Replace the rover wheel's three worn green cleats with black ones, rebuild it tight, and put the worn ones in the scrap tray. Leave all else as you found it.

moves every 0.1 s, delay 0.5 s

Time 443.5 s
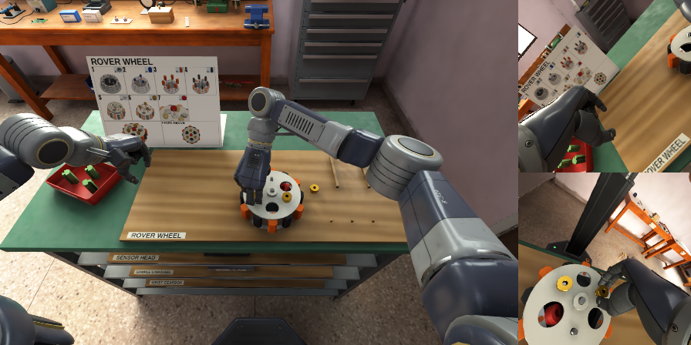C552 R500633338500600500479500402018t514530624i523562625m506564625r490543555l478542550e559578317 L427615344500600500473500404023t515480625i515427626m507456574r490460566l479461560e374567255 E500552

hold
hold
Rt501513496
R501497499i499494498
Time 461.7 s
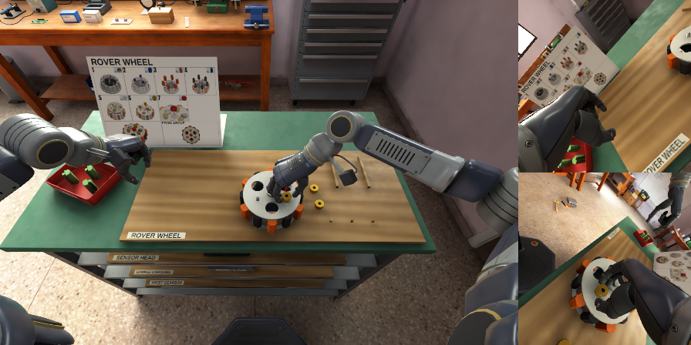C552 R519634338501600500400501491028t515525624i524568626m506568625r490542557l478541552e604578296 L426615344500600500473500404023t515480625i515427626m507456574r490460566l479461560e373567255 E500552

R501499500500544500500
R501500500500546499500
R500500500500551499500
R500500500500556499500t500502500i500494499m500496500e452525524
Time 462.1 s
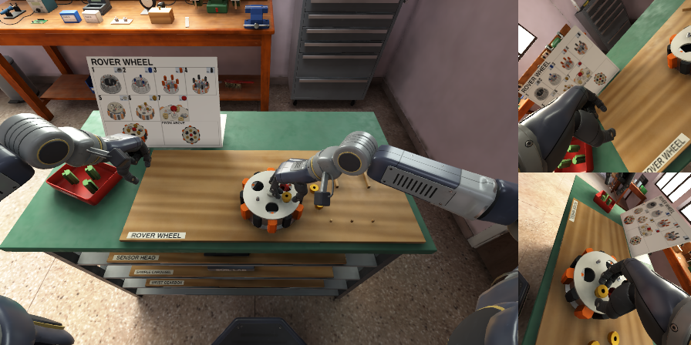C552 R518634338500600500413500550029t515525624i524569626m506569625r490541563l479540557e610579288 L427615344500600500473500404023t515480625i515427626m507456574r490460566l479461560e373567255 E500552

R501500500500558499500t500503500m500495500
R501500499500554498500t500503501i500494500e444514524
R500501497500536498500t501499500i500496500m500495500
R500501498500511499500t502505499i499500500m500499499
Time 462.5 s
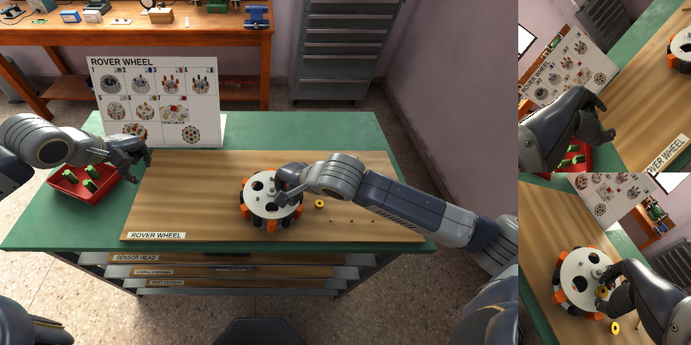C552 R518634338499600500461500592029t515525624i524569626m507569625r490540566l479540559e602596286 L426615344500600500473500404023t515480625i515427626m507456574r490460566l479461560e373567255 E500552

R502501499499480499500t502512497i499497499m499495498r500500498l500500498e520494495
R502500498499454499500t502519495i499494498m499493497r500500497
R502499498500443500500t501518495i499493498m499492497l501500497e555482477
R502500499500442500500t500519494i499492497m500492497r500500497
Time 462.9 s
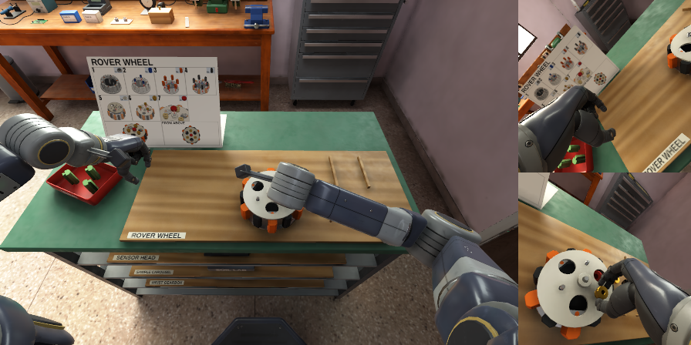C552 R519634339499600501542500591024t513525624i524563625m507564625r490540566l479540559e581605295 L427615344500600500473500404023t515480625i515427626m507456574r490460566l479461560e373567255 E500552

R502500499500446500500t499518494m500491496r500500497l501501498e543472481
R502500500500450500500t499520494i499490497m500489496l500500498
R502500500500454500500t498520494r500500497l500500498
R503499500500457501500t498520493l500500498
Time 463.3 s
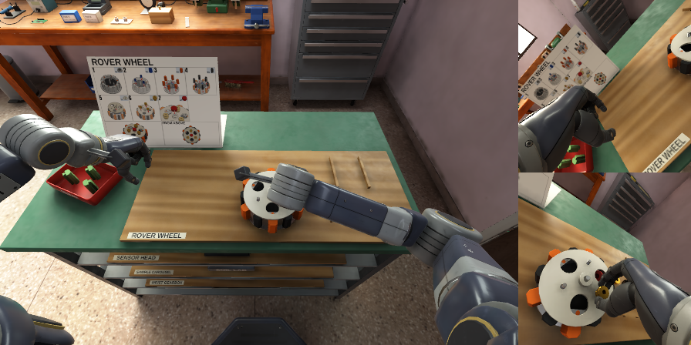C552 R518634338500600500521500598018t517529624i523562625m506563625r490540564l478540558e587604293 L427615344500600500473500404023t515480625i515427626m507456574r490460566l479461560e374567255 E500552

R503500501500459501500
R502500501500459501500r500501498l500501498
R502499502500457501500
R502499502500455501500
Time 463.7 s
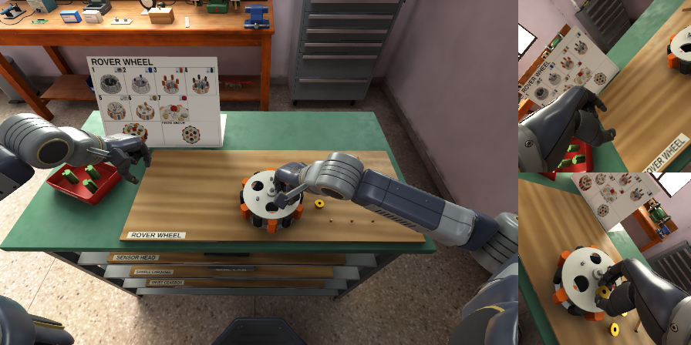C552 R518634338501600500443501582017t517530624i524561625m506563624r490540561l479540555e605592286 L426615345500600500473500404023t515480625i515427626m507456574r490460566l479461560e373567256 E500552

R501500502500450500500t498520493r499501499l500501499
R501500502500445500500e464491537
R500499502500442500500
R500499502500440500500i498490496r500501499e451484537
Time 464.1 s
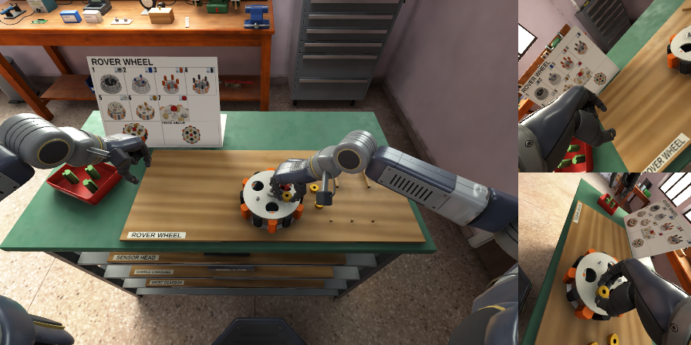C552 R518634338500600500405500532017t516530624i524561625m506563625r490540558l479540553e608583289 L427615345500600500473500404023t515480625i515427626m507456574r490460566l479461560e373567256 E500552

R499499501500440501500
R499499501500444500500t498515495i498492497m500491496e450483526
R499499501500465500500t499506499i499497500m500496499
R498499500500492500500t500499500i500501500m500501500r500499501
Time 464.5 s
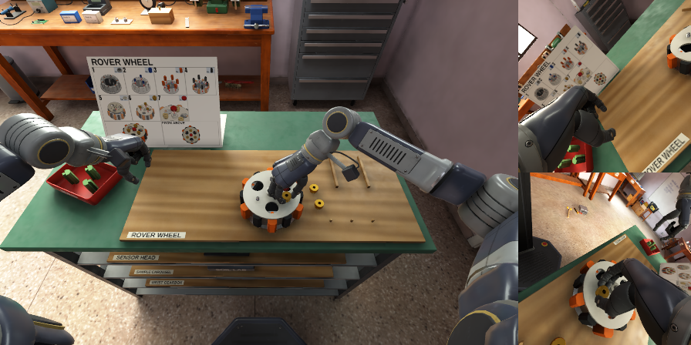C552 R519634338500600500409500459017t516530624i524561625m506563625r490541557l478542551e597582301 L427615345500600500473500404023t515480625i515427626m507456574r490460566l479461560e373567256 E500552

R499499499500522500500t500498500i500501500m500501500
R499500499500545500500t500497500i500502500m500503500e535511483
R500500499500555500500t500496500i500503500m500503500
R501499499500558501500e547515468
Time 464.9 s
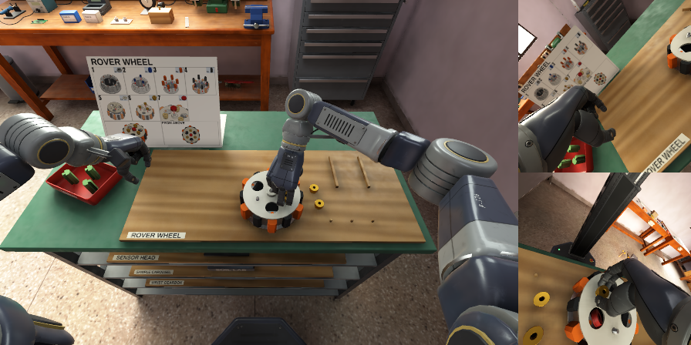C552 R519634338500600500473500404017t516530624i524561625m506563625r490542556l478542551e577576314 L427615344500600500473500404023t515480625i515427626m507456574r490460566l479461560e373567255 E500552

R501498499500558501500t500499500
R501499499500557500500t499500500i500503500m500501500r500500503l500500502e539510463
R500499499501553500500t499500500r500499504l500500503
R500499498501548501500e524498475
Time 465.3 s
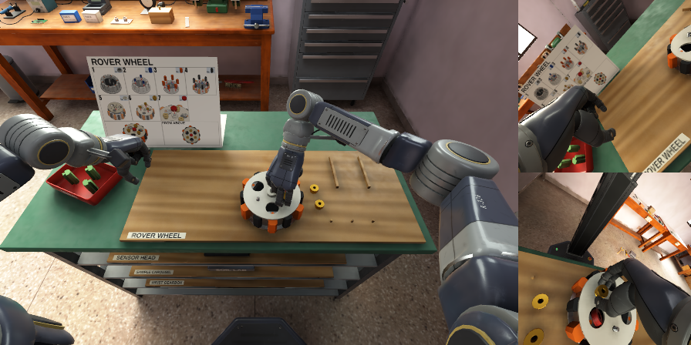C552 R519634338501600500450500413022t516528624i524564625m507566625r490541557l478542551e582578311 L427615344500600500473500404023t515480625i515427626m507456574r490460566l479461560e373567255 E500552

R500500498500544501500r500499504l501498504e514509478
R500500499500543501500r500500504l500499502e501530478
R500499499500543500500l500499502e493533484
R500499499500545500500r500500502l500500502
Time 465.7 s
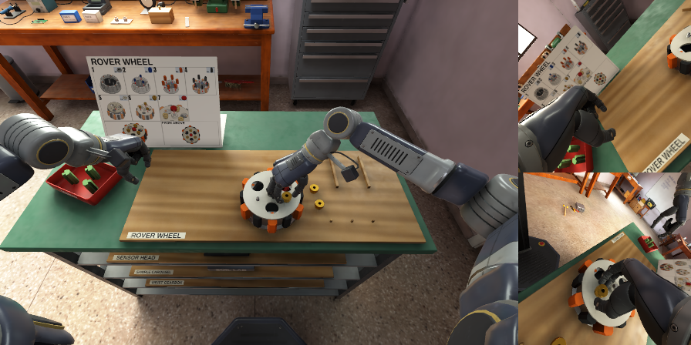C552 R519634338501600499401501483027t516525624i524567625m507568626r490541558l478542552e601583296 L426615344500600500473500404023t515480625i515427626m507456574r490460566l479461560e373567255 E500552

R500500499500547499500r500500502
R500500499500550499500
R500500500500554499500l500500501
R501500500500557499500t499503501i500495500m500494500l501499502e450520525
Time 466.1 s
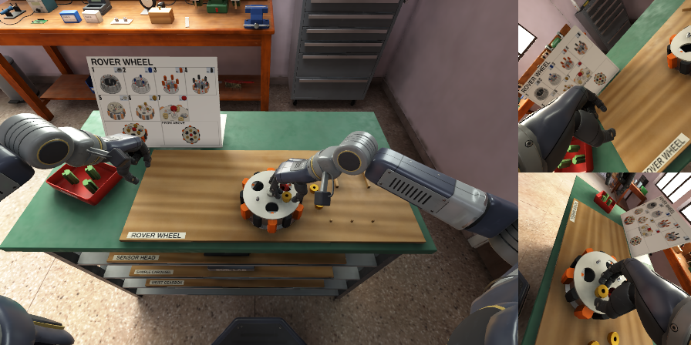C552 R518634338500600500414500550029t516525624i524569625m507569626r490540563l478540556e607589285 L427615344500600500473500404023t515480625i515427626m507456574r490460566l479461560e373567255 E500552

R501501499500558499500
R501501498500551499500t500499500i500495500m500494500e448509523
R500501497499529498500t501503499i499499499m500499499
R501500498499509498500t501510498i499497499m499496498r500500499l500500499
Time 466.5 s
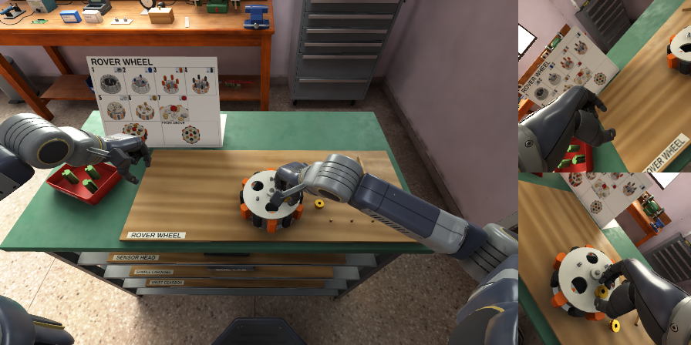C552 R518634338499600500467500595029t516525624i524569625m507569626r490540566l478540558e599601285 L427615344500600500473500404023t515480625i515427626m507456574r490460566l479461560e373567256 E500552

Rt501518495i499493498m499492496r500500497l500500497
hold
Rm500491496r500500497l501500497
Rt501517495i499493498m500490496r500500497l501501498
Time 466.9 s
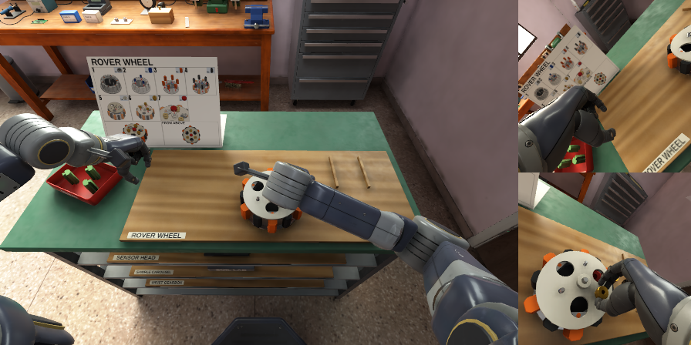C552 R519634339498600501548500588023t515526625i524564625m507564626r490540566l479539560e578608294 L427615344500600500473500404023t515480625i515427626m507456574r490460566l479461560e373567255 E500552

R501500499500493500500t501519494i498492498m500489496r500500497l501501498
R502500499500471500500r500500497l500500498
R502500499500450500500r500500497l500500498e549490479
R502500499500443500500t500521493i499493497m499490496l500500498
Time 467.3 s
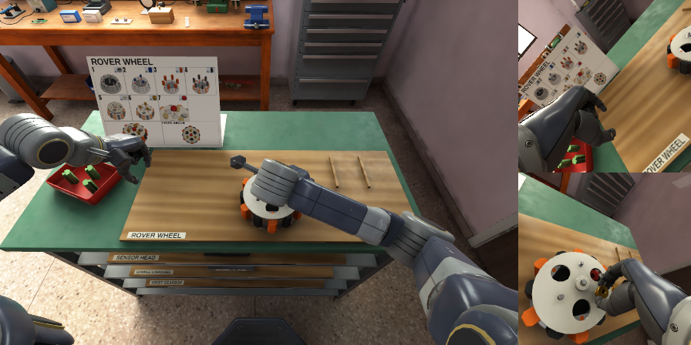C552 R518634338500600501554500584019t516529624i524562625m506564625r490540564l479539557e575608295 L427615344500600500473500404023t515480625i515427626m507456574r490460566l479461560e373567255 E500552

R502500499500443500500e551478476
R501500499500446501500t498521493r500501498l500501498
R501500499499449501500
R502500499499452501500
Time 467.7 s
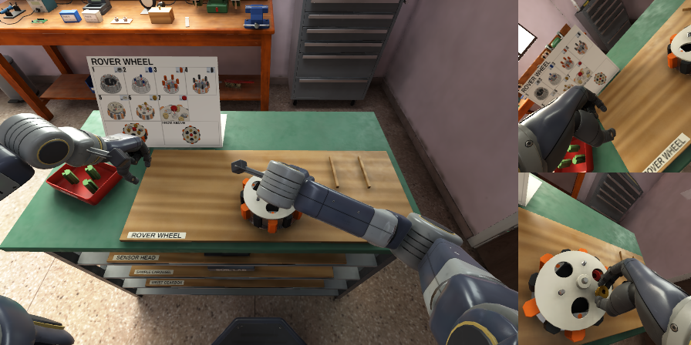C552 R519634338500600500537500593018t516529624i523561625m507563625r490540560l479540555e581608293 L427615344500600500473500404023t515480625i515427626m507456574r490460566l479461560e374567255 E500552

R502500500500455501500t497520493r499501499l500501499
R502500500500457501500
R501500500500456501500
R501500501500455501500t496519493i499491497r500502499
